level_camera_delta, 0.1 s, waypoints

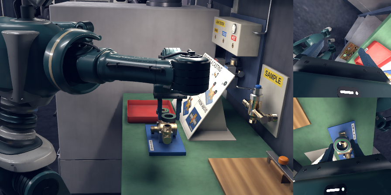R 90 411 975, 1 100 1, -100 1 -4, 51. L -263 370 1319, -2 100 -1, 93 2 37, 110. Base. Camera 545, 1 33 94, 100 -3 0

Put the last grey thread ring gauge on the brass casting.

R499518500499501500490 L500500499501500500500
